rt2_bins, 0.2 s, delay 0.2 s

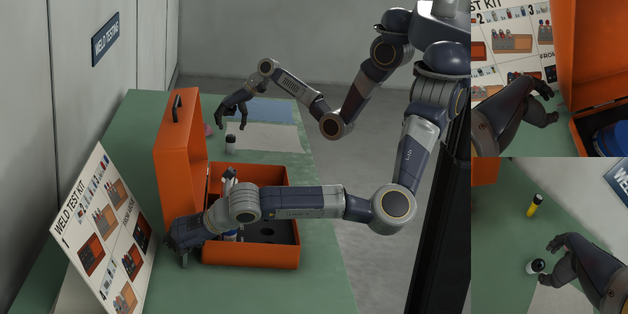R 526 -449 103, 0 0 -100, 100 0 0, 55, tips 15 12 125, 23 82 125, 7 82 125, -10 40 66, -21 39 60. L 625 293 83, 3 -49 -87, -100 -5 0, 32, tips 15 -23 125, 24 -71 125, 6 -70 125, -10 -40 66, -21 -39 60. Base. Camera 569 1501 837, -3 -92 -40, -100 0 7

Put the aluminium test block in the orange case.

0 128 128 128 128 128 128 107 128 128 128 128 128 128 128 128 128 128 128 128 128 128 128 128 125 121 128 128 128 216 128 124 127 128 130 128 128 129 128 128 128 127 128 128 128 128 128 128
